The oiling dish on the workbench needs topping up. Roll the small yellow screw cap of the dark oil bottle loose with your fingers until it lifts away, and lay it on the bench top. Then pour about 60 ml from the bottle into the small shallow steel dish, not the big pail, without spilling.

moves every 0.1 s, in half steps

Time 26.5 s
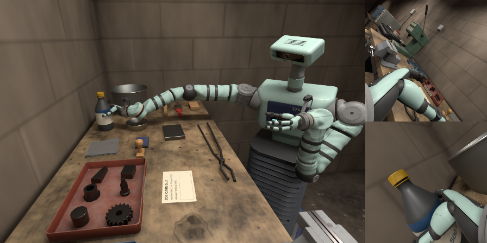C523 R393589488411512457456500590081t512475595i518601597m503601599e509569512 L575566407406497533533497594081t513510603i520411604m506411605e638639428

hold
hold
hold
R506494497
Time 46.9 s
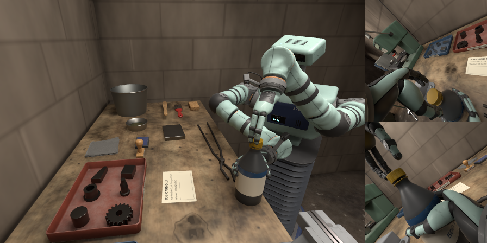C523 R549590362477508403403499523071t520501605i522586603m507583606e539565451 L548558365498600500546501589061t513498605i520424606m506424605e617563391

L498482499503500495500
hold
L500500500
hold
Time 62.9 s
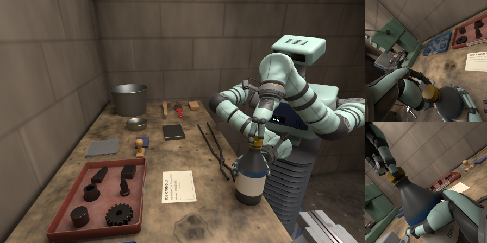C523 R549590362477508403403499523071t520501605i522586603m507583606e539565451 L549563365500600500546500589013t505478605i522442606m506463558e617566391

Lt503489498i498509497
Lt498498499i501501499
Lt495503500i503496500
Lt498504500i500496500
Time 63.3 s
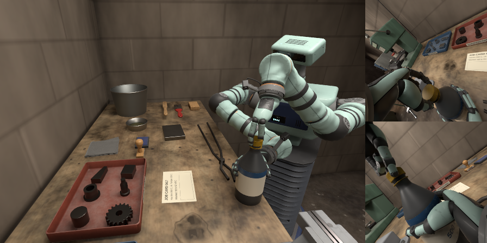C523 R549590362477508403403499523071t520501605i522586603m507583606e539565451 L549563365500600500546500589016t502480605i524439605m506463558e617566391

Lt503505500i497496500
Lt508504500i493496500
Lt509503500i491497500
Lt499500500i501500500
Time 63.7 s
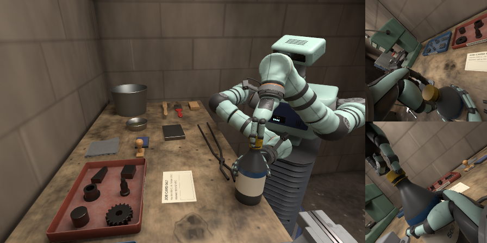C523 R549590362477508403403499523071t520501605i522586603m507583606e539565451 L549563365500600500546500589023t509484605i516435605m506463558e617566391

Lt502501500i498501500m500501502
Lt504502500i497501500m500501504
hold
Lt503493500i497503500
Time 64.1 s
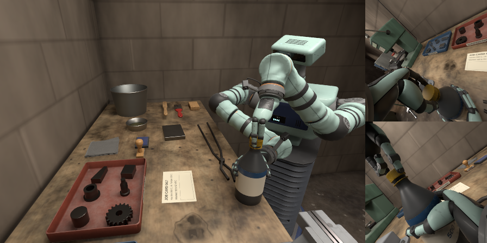C523 R549590362477508403403499523071t520501605i522586603m507583606e539565451 L549563365500600500546500589023t512485605i514436605m506464561e617566391

Lt501494500i499504500
Lt500494500i499505500
Lt500498500i500501500
Lt501492498i501507499m500500499
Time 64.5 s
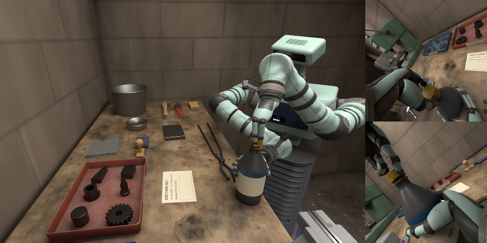C523 R549590362477508403403499523071t520501605i522586603m507583606e539565451 L549563365500600500546500589018t513481605i513438606m506464562e617566391

Lt501486496i502513497m500500497
Lt501483495i502517496
Lm500500497
Lt501483496m500500497
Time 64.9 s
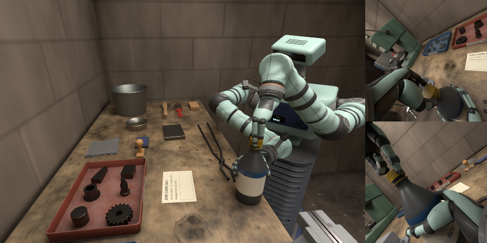C523 R549590362477508403403499523071t520501605i522586603m507583606e539565451 L549563365500600500546500589015t513479604i513439605m506464559e617566391

hold
Lm500500497
hold
hold
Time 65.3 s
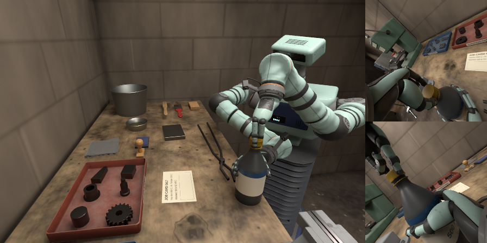C523 R549590362477508403403499523071t520501605i522586603m507583606e539565451 L549563365500600500546500589015t512479605i513439605m506463556e617566391

L498496499t502483495m500500498
L498492499
L498488499
L501486498m500499499
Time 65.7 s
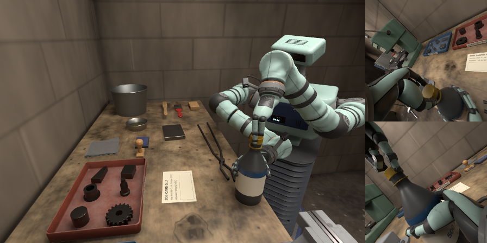C523 R549590362477508403403499523071t520501605i522586603m507583606e539566451 L549561365500600500546500589015t513479605i513439605m506463554e617564391

L501484498
L498486499
L498492499
hold
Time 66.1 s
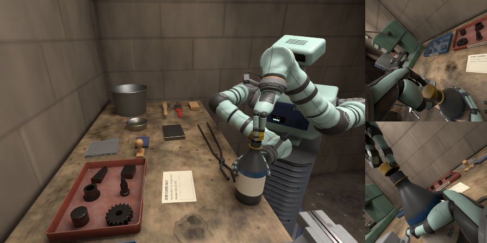C523 R549590362477508403403499523071t520501605i522586603m507583606e539566451 L549559365500600500546500589015t513479605i513439605m506463553e617562392

hold
R499518502 L499490495
R499512502 L499480486
R499508502 L502478469
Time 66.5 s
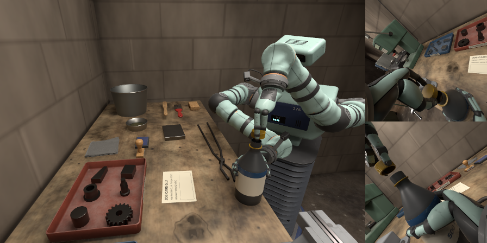C523 R549589362477508403403499523071t519501606i521586603m506583606e539565451 L549556362501600500546500589015t513479605i513439605m506463553e617559392

R499504502 L502482453
R499502502 L505484445
R499498502 L505486447
R497486505 L504490458
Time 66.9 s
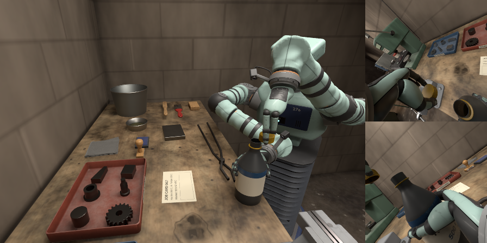C523 R549589362477508403403500523071t515501605i518586603m505584606e538565451 L550553350501600500546499589015t513479605i513439605m506463553e619550393

R495470509497502498500 L505494473
R489444519497508498500t504545494 L504496489
R482432531498512496500 L504498500
R463440550497518494500 L505516507
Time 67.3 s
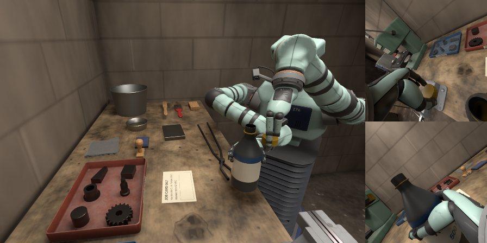C523 R545577367471507405405504530071t513501605i518587603m504584606e536560454 L550553347500600500546500589015t513479605i513439605m506463553e620546394

R447460566496526491500 L502538508
R437480572495530488500 L497564505
R435490575494532487500t506545494e468504535 L494586506
R437494576494532490500e472488537 L495598509
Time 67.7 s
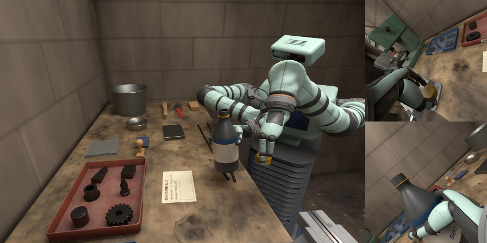C523 R530574383451507413414513549071t514501605i518586603m504584606e527560463 L548569348500600499546500589015t513479605i513439605m506463553e620560388

R438492575494532490500e483452537 L496602511
R437492576495534488500e494426538 L495606513
R437492579495534488500e503416539 L495604513
R437494579495534488500e506424541 L496602511
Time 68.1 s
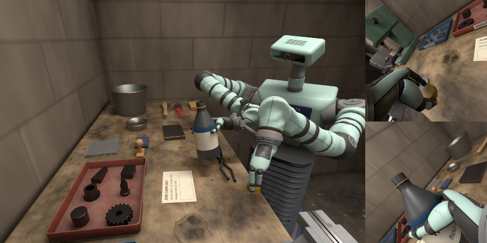C523 R517573398435508424427521565071t515501606i518587603m504584606e525545472 L546589350500600499546500589015t513479605i513439605m506463553e623579385

R434494577496534486500e501446542 L497596510
R432494576496534486500 L500576507
R431496573495534488500 L501556505
R433500570495534488500 L502538504
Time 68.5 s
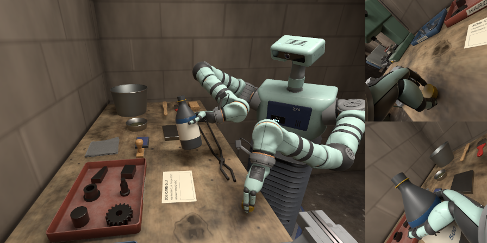C523 R499573417418513444449530581071t515501606i518587603m504584606e523536483 L545608351501600500546500589015t513479605i513439605m506463553e625590385

R433502567495534488500 L503526502
R434502566495532488500 L503510502
R435504564495532488500 Lt501488497i501513497
R433504563495532488500 L503500502t500496499i500505499
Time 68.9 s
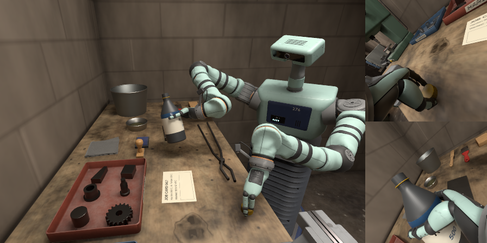C523 R484574432408519464473537589071t515501606i518587603m504584606e520537492 L545610352500600499546500589016t513479605i513439605m506463553e626592385

R434504561495532488500 Lt500501500i500499500
R434504561495532488500 Lt500501500
R434502561495532488500 Lt500502500i500498500
R434502561494530490500 Lt500503500i500498500
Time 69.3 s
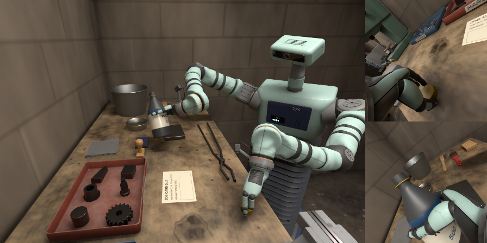C523 R468576446405527487499541591071t515501606i518587603m504584606e517539499 L545610352500600500546500589018t512481604i513437605m506463553e626592385

R434502561494530490500 Lt500508500i500494500m500500501
R434504561495530488500 Lt500515500i500488500m500501505
R435506559495530488500 L504500500t501515500i501487500m500501506
R437510556494530490500 Lt501513499i501489499m500501506
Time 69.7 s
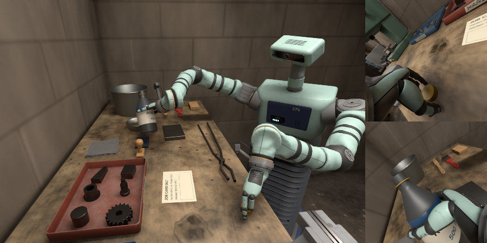C523 R454578458406535505521544588071t515501606i518587603m504584606e515544501 L545610352500600500546500589033t512492605i513428605m506464557e626592385

R442516552494530490500 L504498500t501508499i500493499m500500505
R448520546496528491500 L504484500t500502500i499499500e498484496
R455522536495524493500 L508464502t500494501i500506501
R469516528497518494500 L514438504498502503500t500486500i500514500m500500499
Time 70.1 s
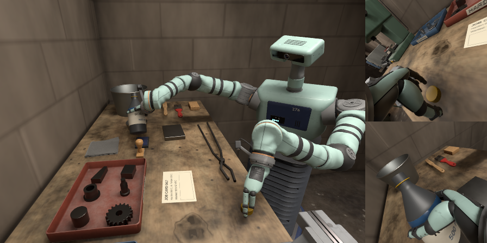C523 R440585470413543525545544578071t515501606i518587603m504584606e513550496 L545606352500600499546500589038t513495605i513426605m506464562e626590384

R482510519498512496500 L520422509494506506500t501484500i501515500m500500497
L538416515489510510500t500492500i500507500m500500498
R505496503t505545494m499481499 L552414521486516515500t500502500i500498500m500500501
L562418525485520517500t499515500i499486500m500500503
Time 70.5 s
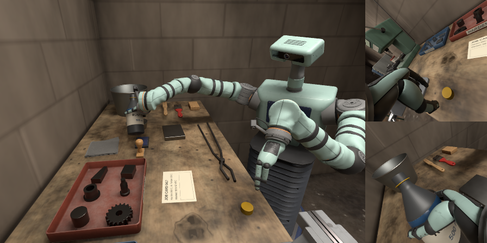C523 R437586472415544528548544576071t515501606i518587603m504584606e513553494 L552590354492599492553511584023t513485605i513435605m506464560e630590380

R507494500500500500500 L562424525483520518500t499505500i499496500
L558432524484518516500t500506500i500495500e540506475
L552440521486516515500t500508500i500493500
L541452517488512512500t500514500i500486500
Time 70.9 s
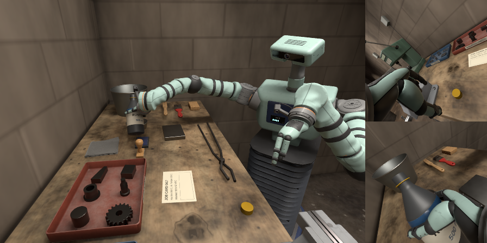C523 R438586472415544529548544576071t516501606i517587603m503583606e513553493 L564574359475595481561531573041t513497605i513423606m506464562e640592375

L528466512493508508500t500516498i500485498
L516482505
hold
L503496502500500500500
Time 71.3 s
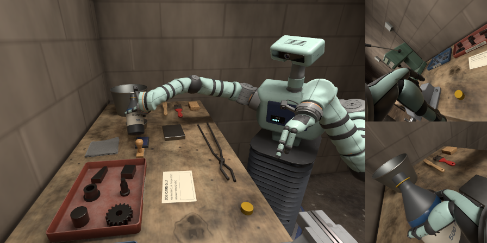C523 R438586472415544529548544576071t516501606i517587603m503583606e513553493 L566571360473594480562533571060t513510603i513411604m506464562e642592374

L503496502
hold
Rt503545494i501472503
L506496501
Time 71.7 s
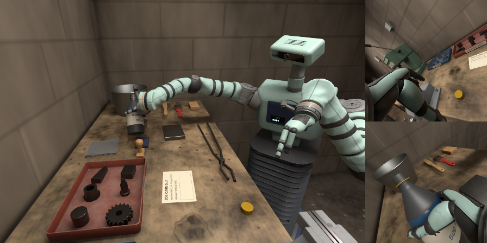C523 R438586472415544529548544576071t515501606i518587603m503584606e513553493 L566571360473594480563533571061t513511603i513411604m506464562e642592374

R507492500 L508494502
L508494502
hold
hold
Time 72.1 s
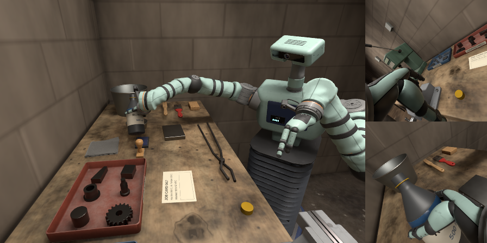C523 R438586472415544529548544576071t515501606i518587603m503584606e513553493 L567570360473594480562533571061t513511603i513411604m506464562e642592373

R506494501
hold
hold
hold
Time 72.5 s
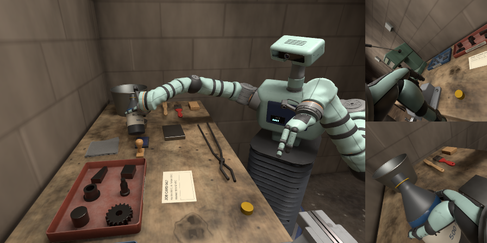C523 R438586472415544529548544576071t515501606i518587603m503584606e513553493 L567570360473594480563533571061t513511603i513411604m506464562e642592373

hold
hold
hold
hold
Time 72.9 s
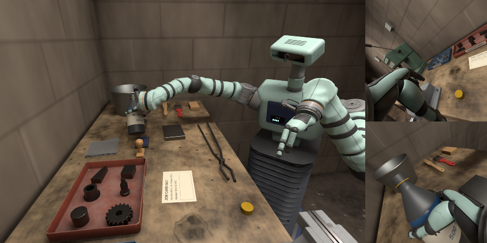C523 R438586472415544529548544576071t515501606i518587603m503584606e513553493 L567570360473594480563533571061t513511603i513411604m506464562e642592373

hold
hold
Rt506545493i499471502m500481498
hold
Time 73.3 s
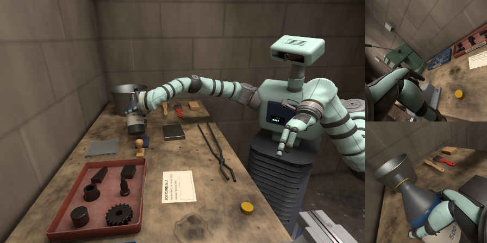C523 R438586472415544529548544576071t515501606i518587603m503584606e513553493 L567570360473594480563533571061t513511603i513411604m506464562e642592373

hold
hold
hold
hold
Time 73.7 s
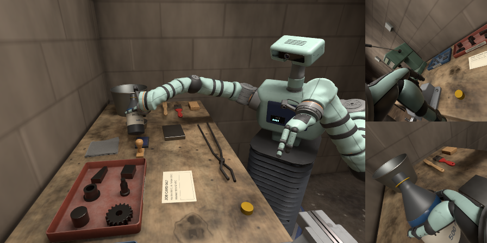C523 R438586472415544529548544576071t516502606i518587603m503584606e513553493 L567570360473594480563533571061t513511603i513411604m506464562e642592373

hold
hold
hold
Rt503544494
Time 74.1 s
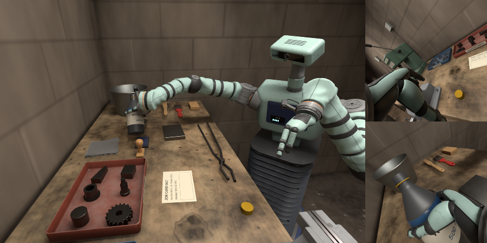C523 R438586472415544529548544576071t516502606i518587603m503584606e513553493 L567570360473594480563533571061t513511603i513411604m506464562e642592373

hold
hold
hold
hold
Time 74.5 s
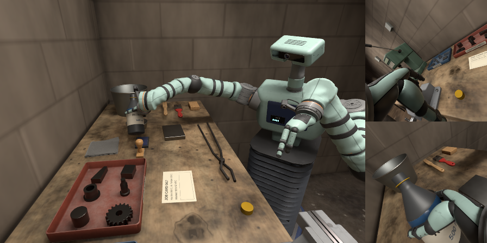C523 R438586472415544529548544576071t516501606i518586603m503584606e513553493 L567570360473594480563533571061t513511603i513411604m506464562e642592373

hold
hold
hold
hold
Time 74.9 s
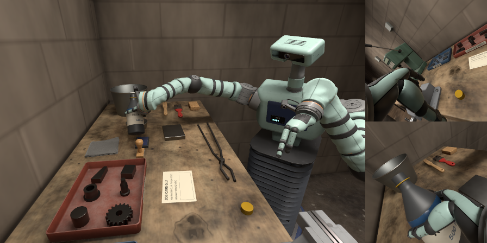C523 R438586472415544529548544576071t516501606i518586603m503584606e513553493 L567570360473594480563533571061t513511603i513411604m506464562e642592373

hold
hold
hold
hold
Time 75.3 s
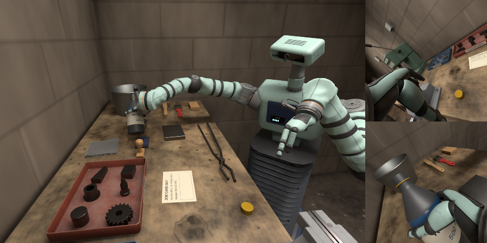C523 R438586472415544529548544576071t516501606i518586603m503584606e513553493 L567570360473594480563533571061t513511603i513411604m506464562e642592373

hold
hold
hold
hold
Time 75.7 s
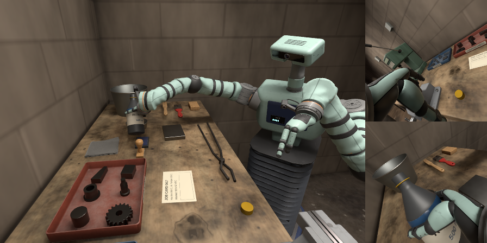C523 R438586472415544529548544576071t516501606i518586603m503584606e513553493 L567570360473594480563533571061t513511603i513411604m506464562e642592373

hold
hold
hold
hold
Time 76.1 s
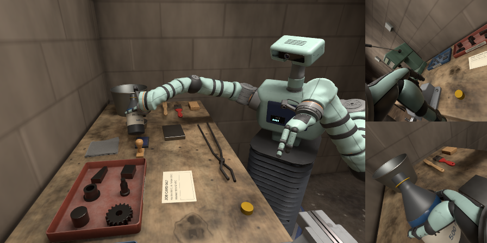C523 R438586472415544529548544576071t516501606i518586603m503584606e513553493 L567570360473594480563533571061t513511603i513411604m506464562e642592373

hold
hold
hold
hold
